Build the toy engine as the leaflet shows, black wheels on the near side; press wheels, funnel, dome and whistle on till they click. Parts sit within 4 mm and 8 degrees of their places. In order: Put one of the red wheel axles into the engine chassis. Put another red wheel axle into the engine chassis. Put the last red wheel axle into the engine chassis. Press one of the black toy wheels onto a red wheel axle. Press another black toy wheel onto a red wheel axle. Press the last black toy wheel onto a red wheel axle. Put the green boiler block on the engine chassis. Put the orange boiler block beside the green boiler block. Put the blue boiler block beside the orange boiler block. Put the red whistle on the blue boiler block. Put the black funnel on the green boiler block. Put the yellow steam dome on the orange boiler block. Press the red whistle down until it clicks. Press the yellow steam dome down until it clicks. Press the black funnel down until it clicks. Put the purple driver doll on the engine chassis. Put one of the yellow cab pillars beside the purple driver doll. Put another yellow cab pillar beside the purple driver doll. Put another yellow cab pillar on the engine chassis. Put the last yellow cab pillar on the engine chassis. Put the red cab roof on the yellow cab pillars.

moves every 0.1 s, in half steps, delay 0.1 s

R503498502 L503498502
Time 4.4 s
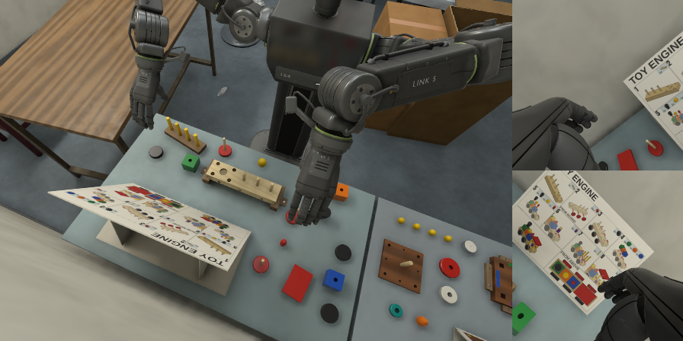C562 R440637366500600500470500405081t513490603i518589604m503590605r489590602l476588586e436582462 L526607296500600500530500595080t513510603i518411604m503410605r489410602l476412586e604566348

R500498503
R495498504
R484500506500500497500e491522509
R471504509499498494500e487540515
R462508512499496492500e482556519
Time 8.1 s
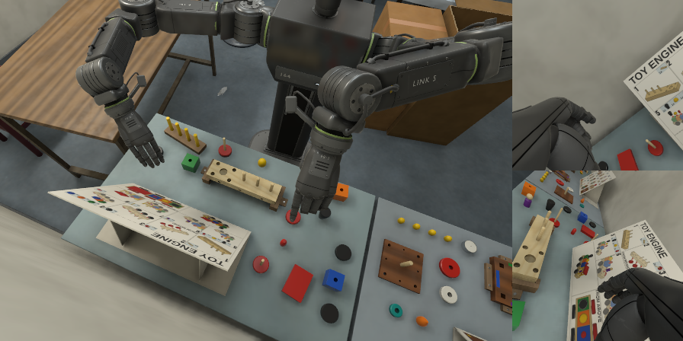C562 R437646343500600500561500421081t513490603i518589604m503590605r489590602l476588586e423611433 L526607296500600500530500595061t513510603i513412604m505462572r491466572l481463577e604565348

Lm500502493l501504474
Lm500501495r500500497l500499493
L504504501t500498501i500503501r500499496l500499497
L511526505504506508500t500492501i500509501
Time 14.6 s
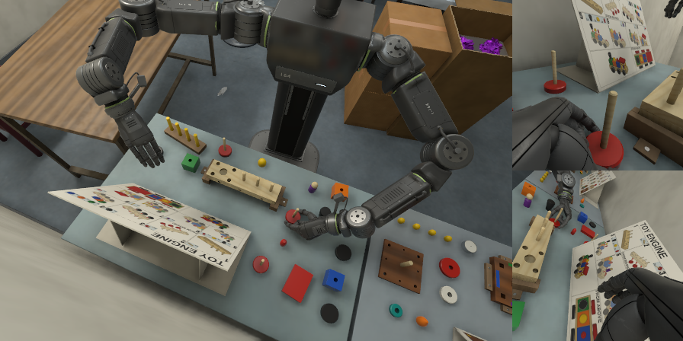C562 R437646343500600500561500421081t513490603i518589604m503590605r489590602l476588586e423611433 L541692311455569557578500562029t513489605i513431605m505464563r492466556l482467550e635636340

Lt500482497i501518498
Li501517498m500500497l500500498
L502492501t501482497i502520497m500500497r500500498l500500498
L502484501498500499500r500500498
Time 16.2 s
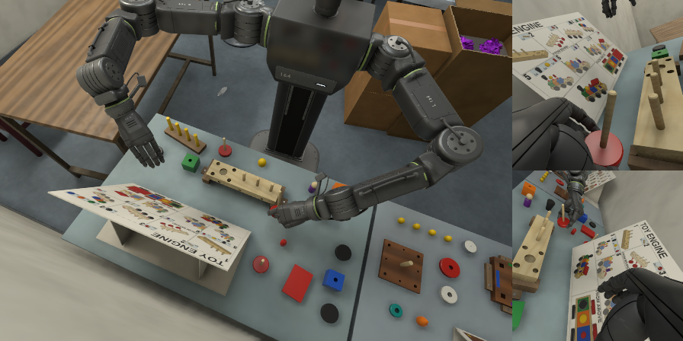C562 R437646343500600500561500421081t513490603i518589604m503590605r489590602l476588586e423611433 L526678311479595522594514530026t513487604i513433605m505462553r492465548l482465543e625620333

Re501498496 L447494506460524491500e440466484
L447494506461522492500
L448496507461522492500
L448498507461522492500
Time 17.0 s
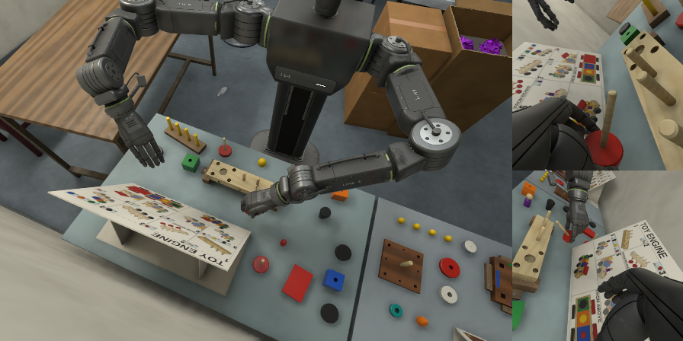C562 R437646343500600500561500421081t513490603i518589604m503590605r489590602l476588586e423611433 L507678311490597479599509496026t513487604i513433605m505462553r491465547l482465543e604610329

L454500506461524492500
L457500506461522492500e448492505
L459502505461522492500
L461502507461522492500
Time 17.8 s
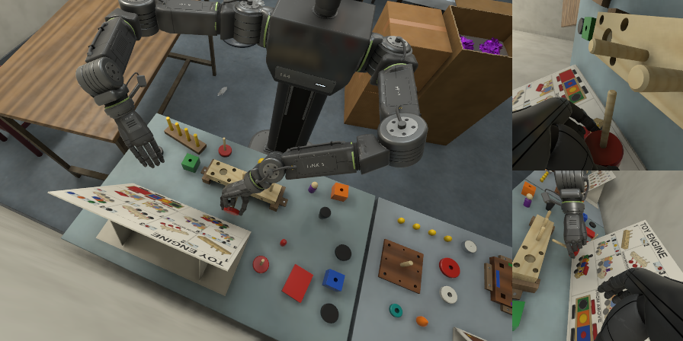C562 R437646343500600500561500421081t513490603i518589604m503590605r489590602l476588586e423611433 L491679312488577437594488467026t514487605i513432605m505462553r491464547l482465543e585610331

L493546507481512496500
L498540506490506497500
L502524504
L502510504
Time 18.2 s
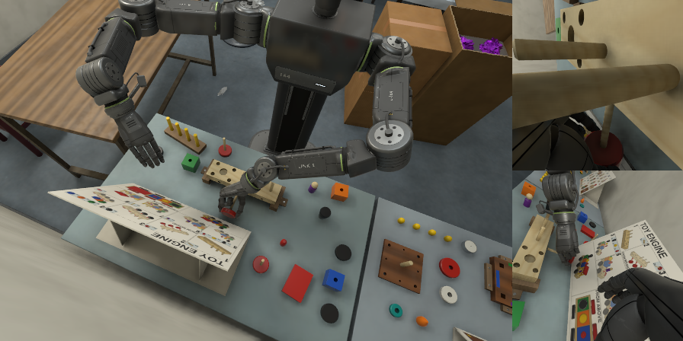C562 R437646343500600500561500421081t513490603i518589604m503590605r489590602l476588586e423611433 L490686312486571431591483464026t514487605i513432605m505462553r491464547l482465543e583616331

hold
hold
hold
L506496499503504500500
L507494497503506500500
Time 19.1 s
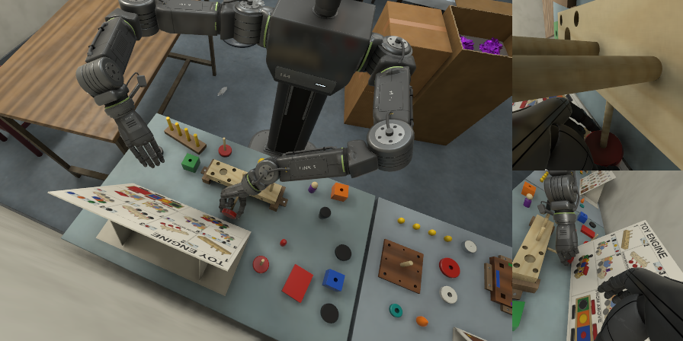C562 R437646343500600500561500421081t513490603i518589604m503590605r489590602l476588586e423611433 L490686312484572433590483460026t514487605i513432605m505462553r491464547l482465543e583615331

L502498504501502498500
hold
L503498507503502500500e504510498
L504500508
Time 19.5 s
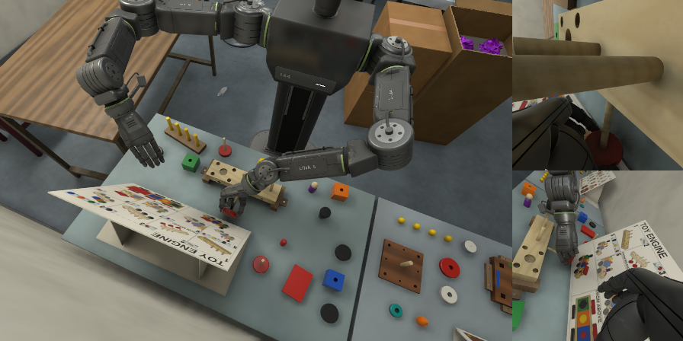C562 R437646343500600500561500421081t513490603i518589604m503590605r489590602l476588586e423611433 L490686312484573433590482459026t514487605i513432605m505462553r491464547l482465543e583614331

L506500509
hold
L506498509
L506498512
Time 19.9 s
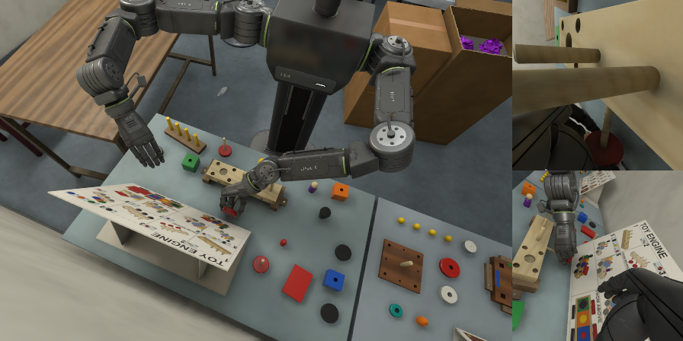C562 R437646343500600500561500421081t513490603i518589604m503590605r489590602l476588586e423611433 L490686313484573434590483459026t514487605i513432605m505462553r491464547l482465543e584616331

L508498513
L507498515
hold
hold
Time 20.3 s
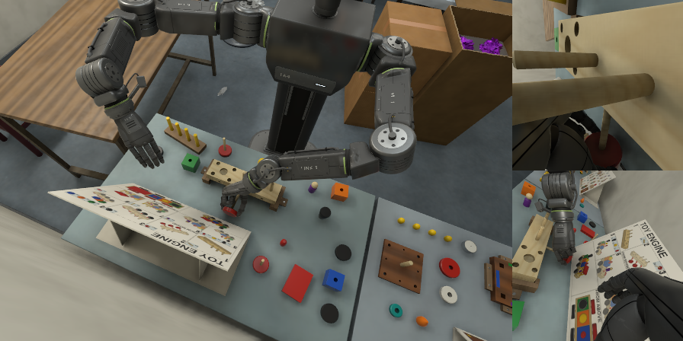C562 R437646342500600500561500421081t513490603i518589604m503590605r489590602l476588586e423611433 L491687314484573434590483459026t512486604i513432605m505462553r491464547l482465543e585616331

L503498507
Lt500488497i501510497
L502500501t498509503i498493503m500501509r500502509l501502507
Lt498507504i498495503
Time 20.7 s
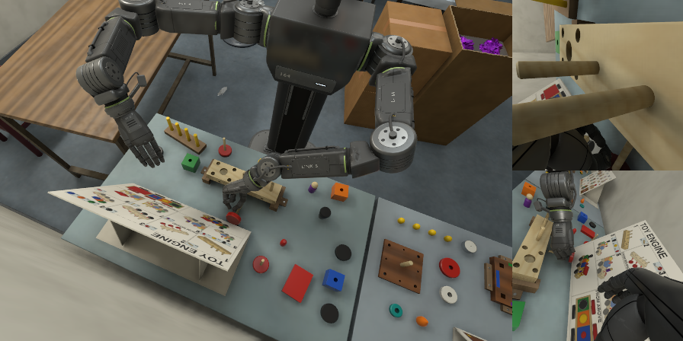C562 R437646343500600500561500421081t513490603i518589604m503590605r489590602l476588586e423611433 L491686315484573434590483459000t514467601i515453602m505463554r491465548l482465544e585616331

Lt498506504i498495503
Li499502501
Lt500495500i500504500m500500501
Lt500494500i501505500m500500501
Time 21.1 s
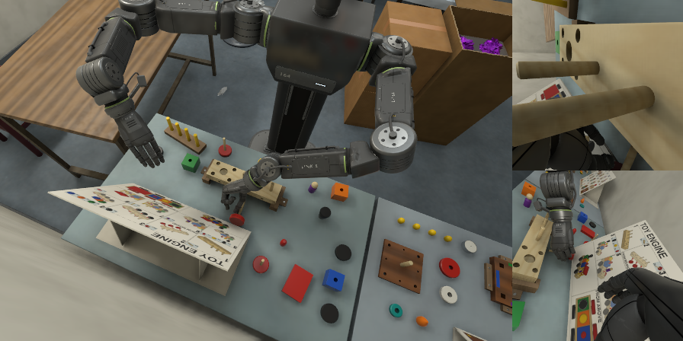C562 R437646343500600500561500421081t513490603i518589604m503590605r489590602l476588586e423611433 L491686315484573434590483459004t513472605i513449606m505464562r491466556l482467550e585616331

Lt500494500i501506500
Lt500495500
Lt500495500i500505500
Rm500498500 Lt500497499i500504499
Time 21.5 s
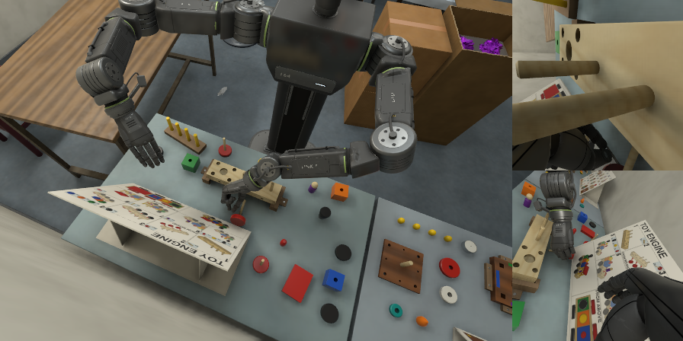C562 R437646343500600500561500421081t513490603i518589604m503590605r489590602l476588586e423611433 L491686315484573434590483459000t513466605i514454606m505464562r491466556l482467550e585616331

Ri498500500m500484499r500491501l500498501 Lt501490496i502511496m500500498r500500498l500500499
Ri496500500m500463488r500464495l502480506 Lt501483493i503518492m500500497l500500498
Ri496500500m501453468r502446473l505455497 Lt502481492i504518492r500500497
Ri497500500m502463463r502455456l506448474 Li503518492m500500497l501500498
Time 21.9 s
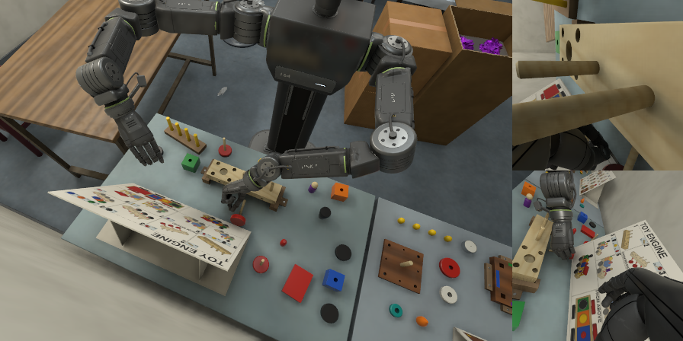C562 R437646343500600500561500421069t513490603i514589604m504553594r489555597l478567591e423611433 L491686315484573434590483459000t512463604i515457605m505464560r491466554l482467548e585616331

Rm502483472l504466460 Lt503484493i503517492m500500497r500500498l501500498
Rr501496480l502488467 Li504516492r500500498
Rm500499494l500499487 Lt503485492m500500497r500500498l500500498
Rm500500496r500501495l500501495 Li504515492r500500498l500500498
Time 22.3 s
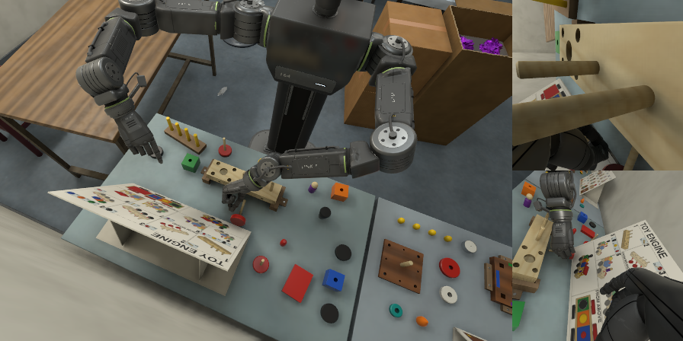C562 R437646343500600500561500421061t513489603i513589604m505537566r492533559l482532553e423611433 L491686315484573434590483459000t511463604i514457605m505463557r492466552l482467547e585616331

R519504494496496502500t500506501i500495501 L504486501t502494497i502506498m500500498r500500498
R542514483492488504500t500511501i500489501 L509464501503498500500t502499499i502501500m500500498r500499498l500499498
R571526469489480509500t500508501i500492501 L521438498509494501500t502500499i502500500m500499499l500499499
R588534459485474511500t500506500i500494500 L537422492517490500500m500499501r500499500l500499500
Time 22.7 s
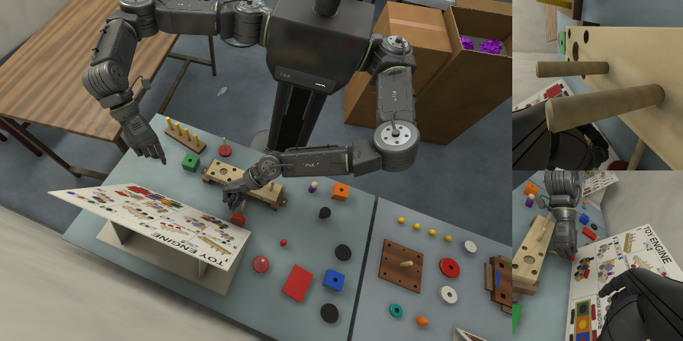C562 R443648340498600497566499425047t513498604i513579605m505537563r492534555l482533550e424611431 L492681315485575435590484460000t512465603i516456606m505463554r492466549l482466544e587612330

R602538452482470512500t500502500i500497500 L560418488523486499500m500500502l500500501
R609542450479468512500t500514501i500485501m500500498r500500499l500500499 L579422485527484500500t500498499r500500501
R615546449479466512500t500502500i500498500m500500499r500500501l501500500e514506432 L595428484529484501500t501491497i501509497r500500501e586432510
R616546447478466514500i500502500m500500501r500500501 L603434482529484501500t500506501i499498501m500500506r500501506l501501505
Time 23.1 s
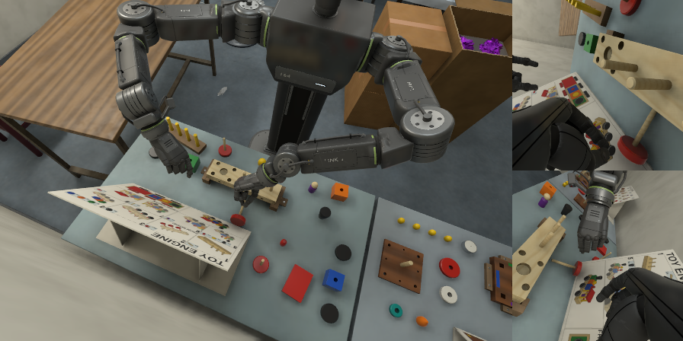C562 R458655331493599486577497437036t513505605i513571606m505537562r492534555l482533549e424612424 L503669313489582444593488465000t512465603i516456605m505463556r492465550l482466545e595602330

R613548448478466514500m500500501r500500501l500500501 L609440481527484500500t500504501i498499501
R613548448478468514500 L610444483527484500500m500500505
R607548449479468512500 L612448481527486500500
R601546451480470511500e538516419 L612450481527486500500i500501500e602504526
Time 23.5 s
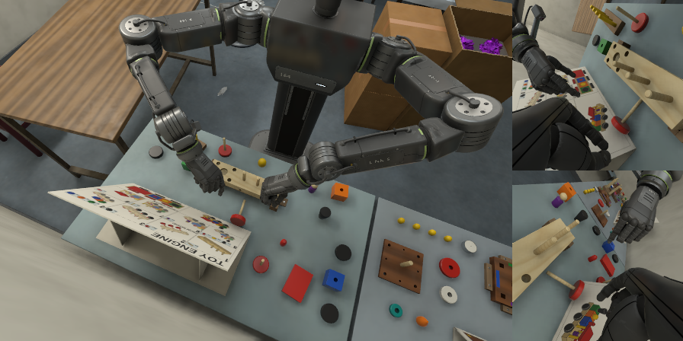C562 R478664321489595472589497454042t513502604i513577606m505537562r492534556l482533550e428614410 L522659310494590458596494473000t512468603i515455606m505463562r492466555l482467550e613595333

R589544458483474510500 L613450479528486498500t500499501i500501500e594508530
R575540463484478508500 L613452479528484498500i500502500e587510532
R558536470487482508500 L612456481528484498500e579514534
R541532477491486506500 L609458481528484498500t501497500e572516534
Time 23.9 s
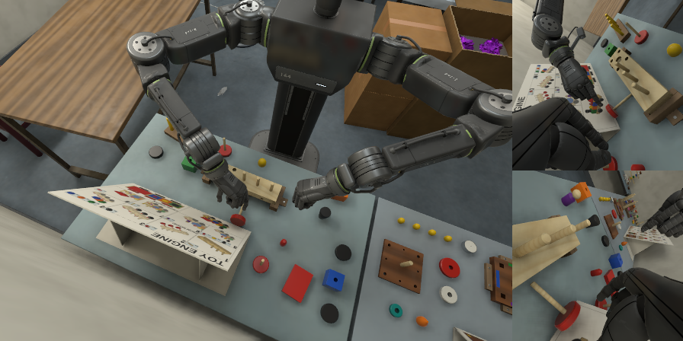C562 R495672312488591460596499471042t513502604i513577606m505537562r492534556l482533550e436618395 L544650306498597475598498482000t512468604i515457606m505463562r492466555l482467550e635596340

R526524487 L599464482528484498500t501496500e555514529
L590470483528484498500t501495498i500506498e543510526
L576478486527486500500t502489496i502513495m500500498r500500498l500500498
L564486489524486500500i502512495m500500497
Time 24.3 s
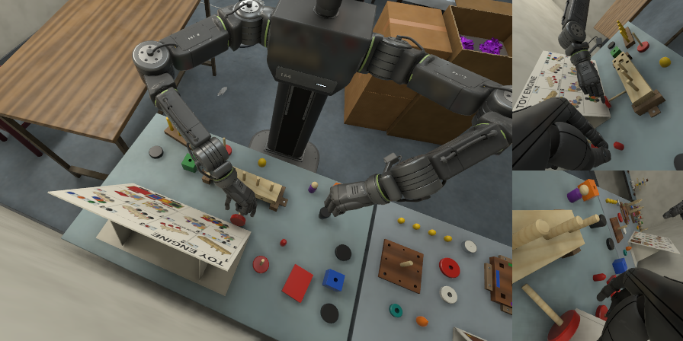C562 R498675310488590458597500474042t513502604i513577606m505537562r492534556l482533550e438620392 L559645304499599490600500491000t512466604i514457605m505463562r492466555l482467550e643598344

R499498502 L545492492518490498500t501496499i501505498r500500497
L524498497t501497499i499503499m500500497l500500498
Lt501497499m500500497r500500498
Lr500499498l500500498
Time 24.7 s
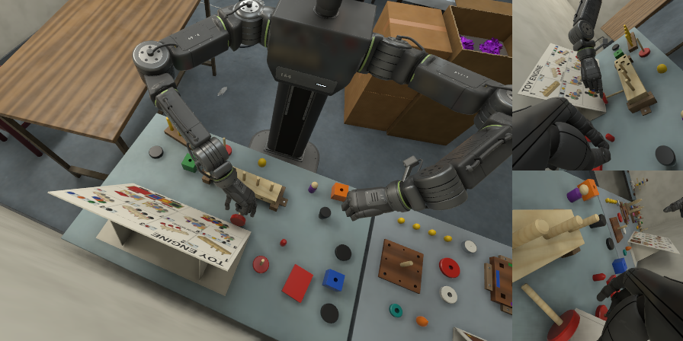C562 R498675310488590458597500474042t513502604i513577606m505537562r492534556l482533550e438620392 L566643303500600500600500496000t512466604i515457605m505463558r492466552l482467547e647600346

hold
L500498503
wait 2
R498498503
Lt500497499
hold
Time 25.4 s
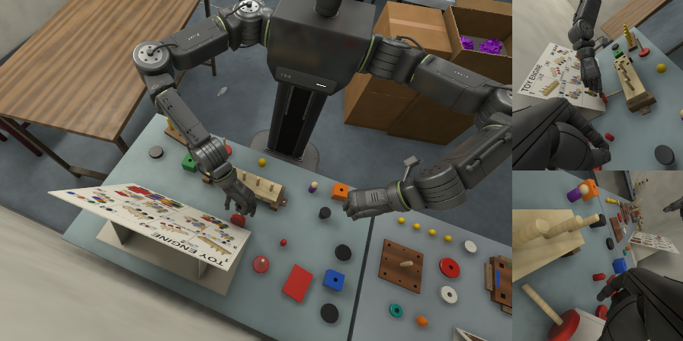C562 R498675310488590458597500474042t513502604i513577606m505537562r492534556l482533550e438620392 L566643303500600500600500496000t512467604i515458605m505463557r492465551l482467546e647599346

hold
R498514499
R498528496
R497538493
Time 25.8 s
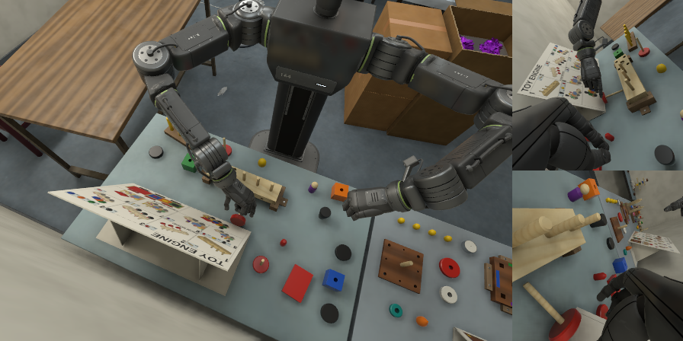C562 R497677309488590458597500474042t513502604i513577606m505537562r492534556l482533550e438621392 L566643303500600500600500496000t512467604i515458605m505463557r492465551l482467546e646599346

R497540493
R497538493
R497538493
R497532493 Lt501497498
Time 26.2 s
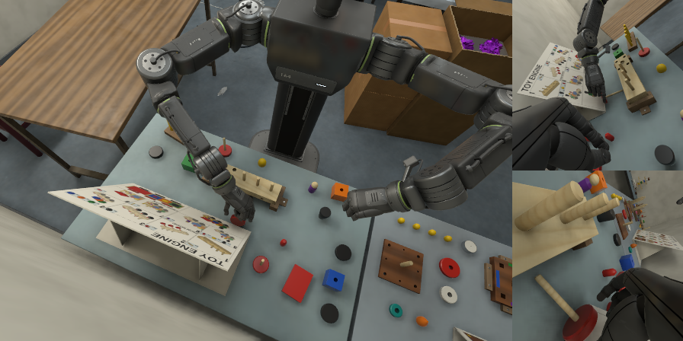C562 R497685308488590458597500474042t513502604i513577606m505537562r492534556l482533550e440625390 L566643303500600500600500496000t512467604i515458605m505463557r492465551l482467546e646599346

R498526496
R498516499 Li501503499
hold
hold
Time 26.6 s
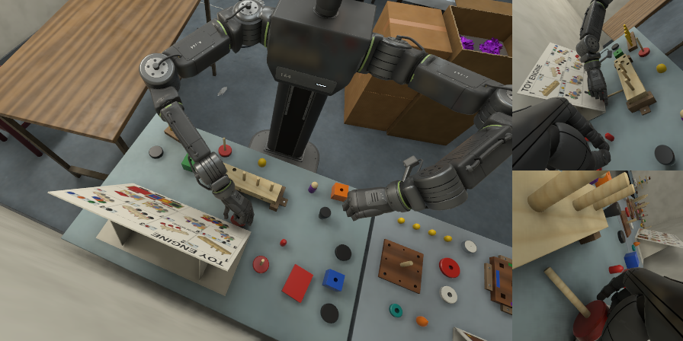C562 R497688307488590458597500474042t513502604i513577606m505537562r492534556l482533550e441627390 L566643303500600500600500496000t512468603i516459605m505463557r492465551l482467546e647599346

Rt500503500i500498500 Li500502499
Rt500505500i500496500
Ri500496500
Rt500504500i500496500
Rt500504500i500496500
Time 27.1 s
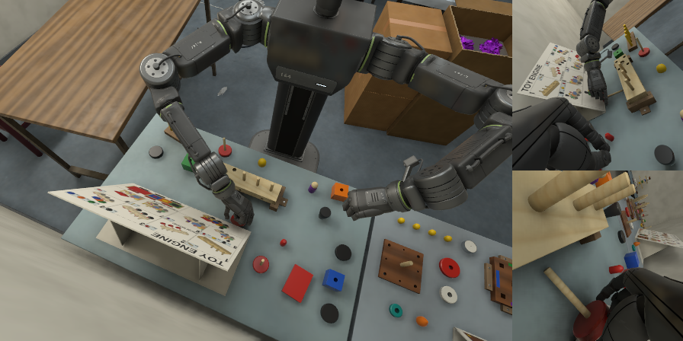C562 R497688307488590458597500474035t513507604i513572605m505537561r492534556l482533550e441627390 L566643303500600500600500496000t512469604i516460604m505463557r492465551l482467546e646599346

Ri500496500 Li500500499
Rt500503500i500496500
Rt500504500i500495500
Rt500504500i500499500
Rt500504500i500501500 Lt500496499
Ri500495500r500500499 Li500499500
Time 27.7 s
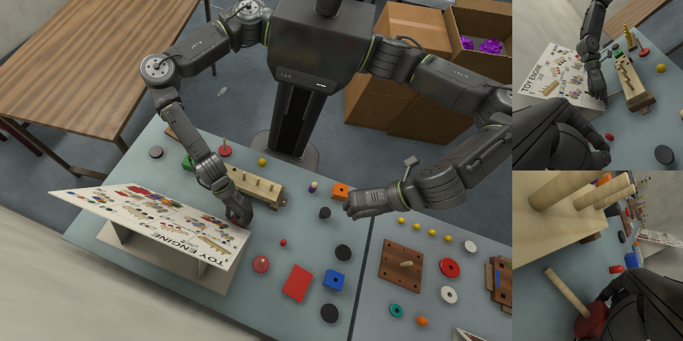C562 R497688307488590457597500474028t513512605i513568606m505537561r492534556l482533550e441627390 L566643303500600500600500496000t511469604i516460604m505463557r492465551l482467546e646599346

Rt501510499i501488499m500500499r500500498l501500498
Rt501517497i501481497m500500497r500500497
Rt501518497
Rt501519496i501481496m500500497r500500498l501500498
R499494502i502481496m500500497r500500498
R502484501r500500498l500500498 Lt501497499
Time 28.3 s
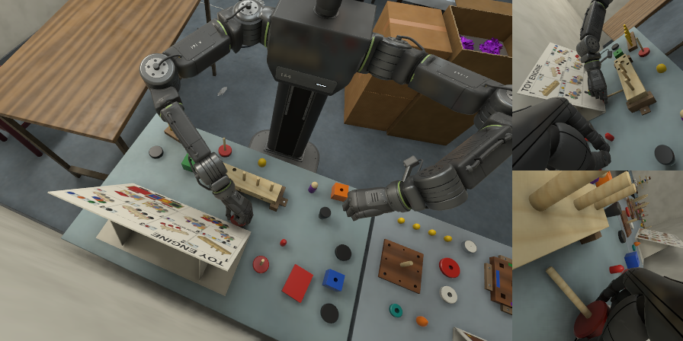C562 R497688307488590458597500474026t512513604i512567605m505537558r492534553l483533548e441627390 L566643303500600500600500496000t511469604i516460604m505463557r492465551l482467546e646599346

R508466499505502493500m500500497r500500498l500500498
R520454497510506485500e506486492
R531454490519508477500m500500498r500500498l500500498e514492483
R541464487522510472500e522502476
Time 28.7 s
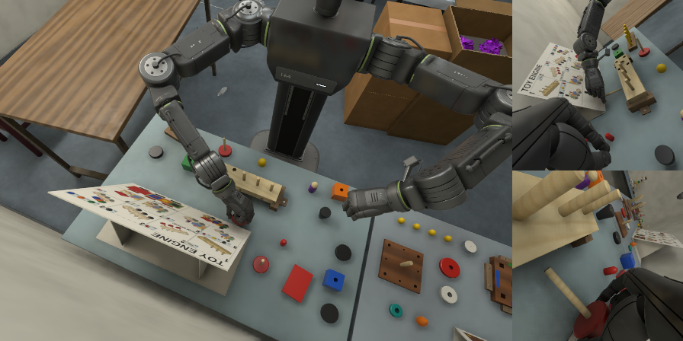C562 R498684306491591460596497473027t512513604i512567605m505537555r492533551l482533546e441626389 L566643303500600500600500496000t512469604i516460604m505463557r492465551l482467546e647599346

R543490488524510470500m500501498r500500498l500501498e527518472
R539512491521510473500
R525528496516506482500
R513532502r500501499l500501499
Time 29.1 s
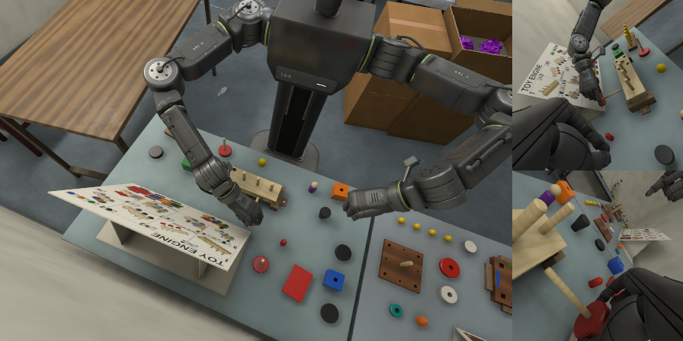C562 R506681304505596474593486466027t512513604i512567605m505538553r492533549l482534544e445627385 L566643303500600500600500496000t512469604i516460604m505463557r492465551l482467546e647599346

R505524503502502497500
hold
hold
Rr500501499
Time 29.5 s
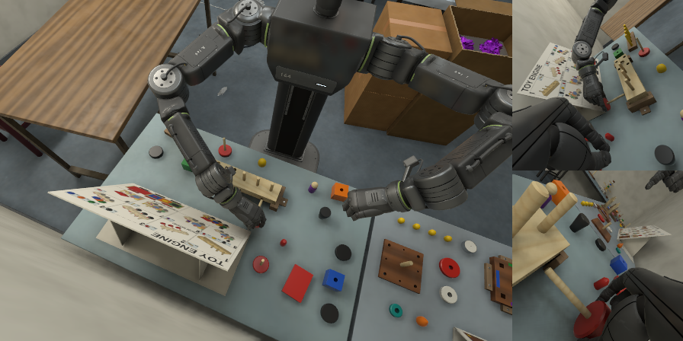C562 R507686304509597477591483463027t512513604i512567605m505538553r492534548l482535543e447631384 L566643303500600500600500496000t512469604i516460605m505463557r492465551l482467546e647599346

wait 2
R498500506497500500500
R497500508
R497500510497502500500
R497500510497504500500
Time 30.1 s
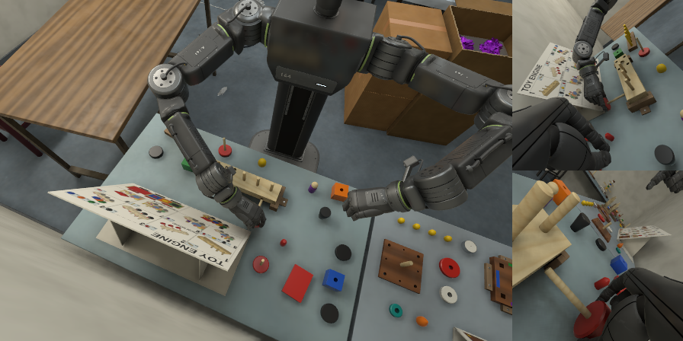C562 R507686305509597476592483464027t512513604i512567605m505538553r492535547l482535543e446631385 L566643303500600500600500496000t512469604i516460605m505463557r492465551l482467546e647599346

R499500509
R500500510
R501500508
R503500510
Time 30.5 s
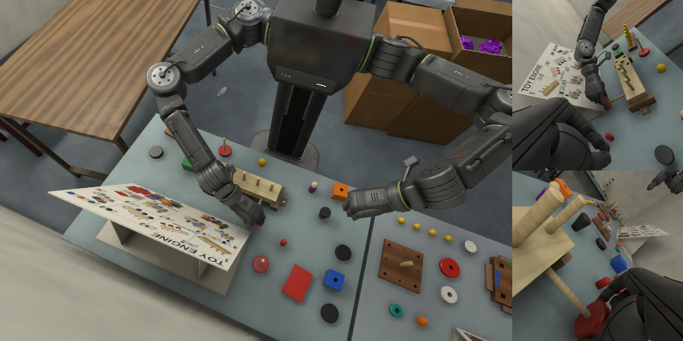C562 R507686306508596475591483462027t512513604i512567605m505538553r492535547l482535543e445630386 L566643303500600500600500496000t512469604i516460605m505463557r492465551l482467546e647599346

R503498510
R504498512
R504498512
R504498512
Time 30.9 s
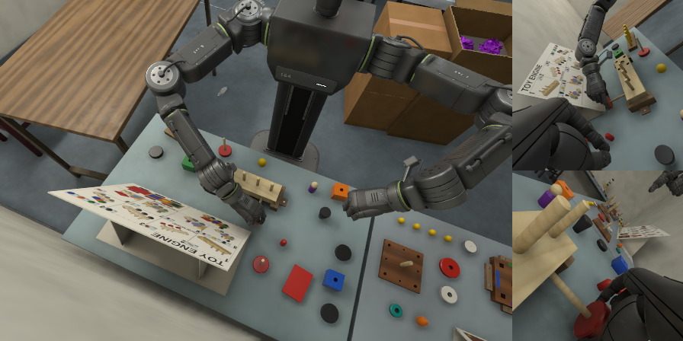C562 R508686307508596475591483462027t512513604i512567605m505538553r492535547l482535543e444630387 L566643303500600500600500496000t512469604i516460605m505463557r492465551l482467546e647599346

hold
R501498506
hold
hold
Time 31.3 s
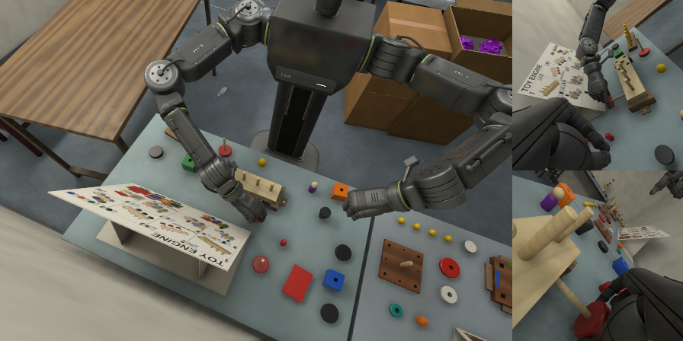C562 R508686309508597475591483462027t512513604i512567605m505538553r492535547l482535543e444630387 L566643303500600500600500496000t512469604i516460605m505463557r492465551l482467546e647599346

R503498510
R506498516
R504500518507498490500
R503500517515494479500
R502500518521492471500
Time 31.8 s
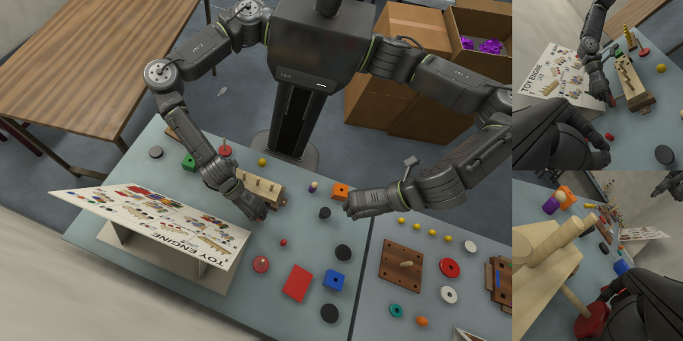C562 R509686311509597476591482462027t512513604i512567605m505538553r492535547l482535543e443630388 L566643303500600500600500496000t512469604i515460605m505463557r492465551l482467546e647599346

R502500521522490469500t500519497r499501500 Li500500499
R504500525522490469500
R506500529522490469500 Lt500496499
R508500530522488469500
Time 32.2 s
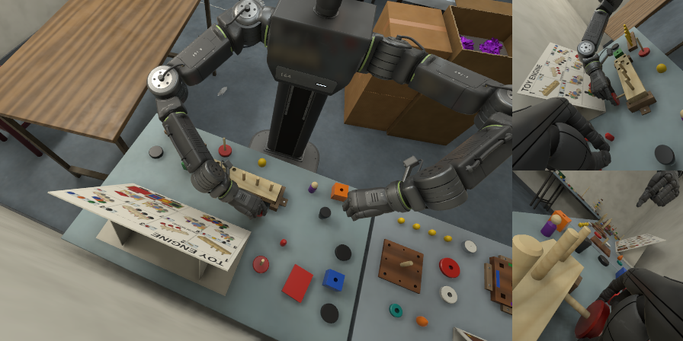C562 R510686314528596490588470464027t512513604i512567605m505538553r491536547l482535543e444637390 L566643303500600500600500496000t512469604i515460605m505463557r492465551l482467546e647599346

R510500531519488469500e510528503 Lt501496499
R510500531513492478500
R510498531
R508498523
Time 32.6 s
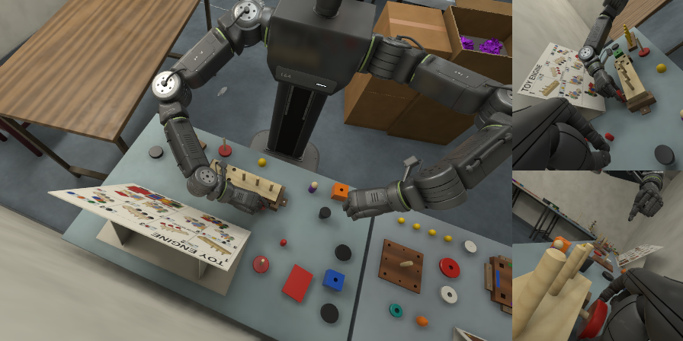C562 R512686320546589504584458465027t511513604i512567605m505538553r491536547l482535543e444643392 L566643303500600500600500496000t511468604i515460605m505463557r492465551l482467546e647599346

hold
R501498506
Lt501497499
hold
Rt501515498i502486498
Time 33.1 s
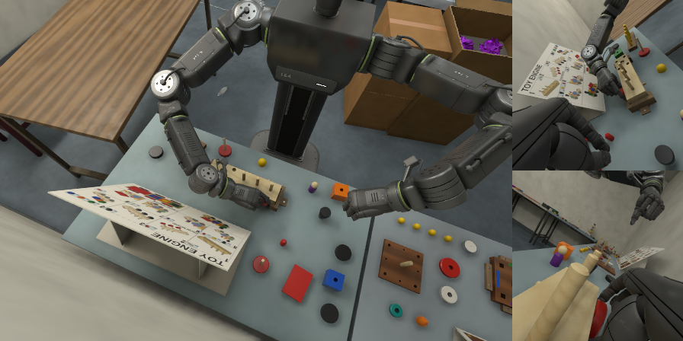C562 R513686322546589504584458465027t511513604i512567605m505538553r491536547l482535543e444643393 L566643303500600500600500496000t511469604i515460605m505463557r492465551l482467546e647599346

Rt501505500i501495500
Rt500499500i500501500
Rt500499500i500501500
Rt500498500i500502500
Rt500498500i500502500
Rt500494500i500505500m500500501r500499501l500500501
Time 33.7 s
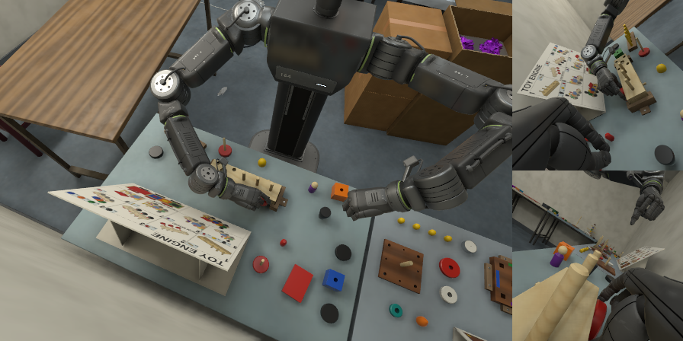C562 R513686322546589504584458465031t511510605i512570605m505538553r491536547l482535543e444643393 L566643303500600500600500496000t512469604i515460605m505463557r492465551l482467546e647599346

Rt501495500i500504500m500499505r500499504
Ri500502500m500498506r500499503l500498504
Rt501499500m500499506r500499506l500499503
R499498502t501499500i500501500m500500505l501499505 L498498506502498501500i501499500m500500501
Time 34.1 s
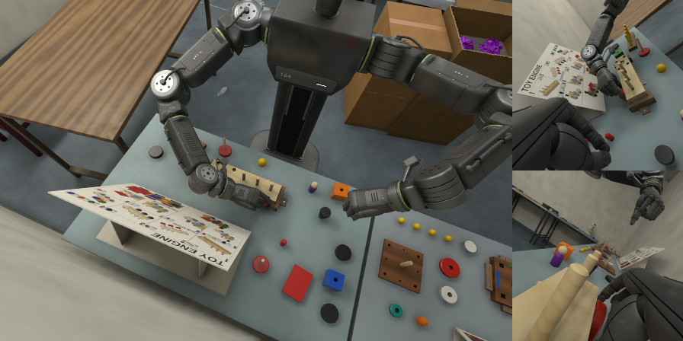C562 R513686322546589504584458465037t512505605i512573605m505536558r491535550l481534545e444643393 L566643303500600500600500496000t512469604i515460605m505463557r492465551l482467546e647599346

R493488500l501499503 L493500524505490503500t500506500i499490502m500500502r500500501l500500501
R486478495m500500503r500500502 L482500549510482507500t500521502i499472504m500500504r500500502
R482470494l500500501 L467504570515474510500t500531501i498463502m500500505r500500503
R481466496l500500501 L454506582520468514500t500526500i498468499l500500501
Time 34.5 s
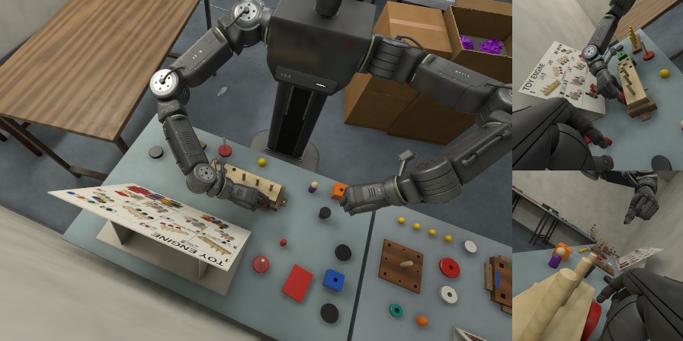C562 R511683322546589504584458465038t513505605i512574605m505536562r491534555l482533549e443641393 L564644309497600505600503505021t511485606i515439609m505463560r492465553l482467547e649600349

R472460502500502503500 L440510588523464516500i499483497l500500501e507490510
R461456509501506506500 L430514588523464516500t501505499i499492498r500500502l500500501e494484501
R441450517502512511500 L420518585524464515500i500496498l500500501
R424446524502518514500 L412520582524464515500i499497498l500500501
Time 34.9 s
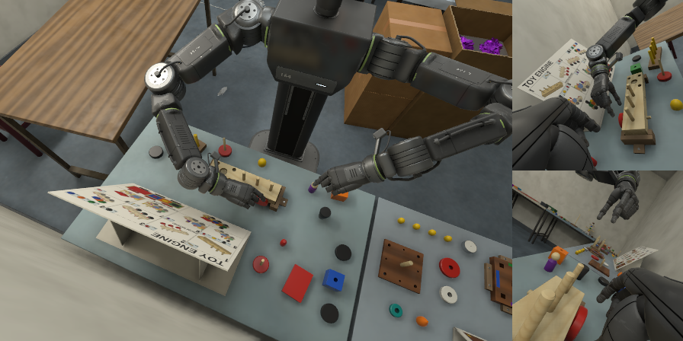C562 R505676322543590503584461462038t513504605i512574605m505536563r491534555l482533550e439636396 L551646325485598516595510528042t512500604i513425608m505463562r492466555l482467548e649597349

R408444530504520518500e451444559 L404524579523462516500t500499500i499497498r500501501l500500501
R401444533503522520500e453440562 L401526577523462516500i499497498l501500502e428470459
R397444535505522521500e458442566 L397528576523464516500i500497498e419500448
R395444534505524521500e465450566 L396530574521466515500t500499500i500498498
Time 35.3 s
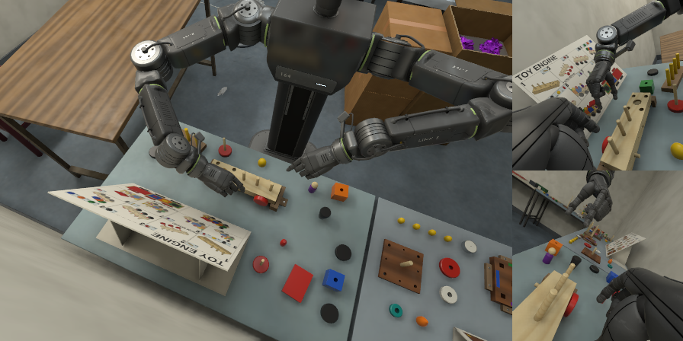C562 R489667327534594500582470452038t513504605i512574605m505536563r491534555l482533550e432629404 L536650337474593524587512548042t512499604i513426608m505463562r492466556l482467549e642592345

R395446534505524521500e472456564 L393532571521466515500
R395446534505524521500e478460563 L394532567522464518500i500498498
R395448534505524521500e483464559 L394536567522462518500
R395448534505524521500 L397540566522460518500
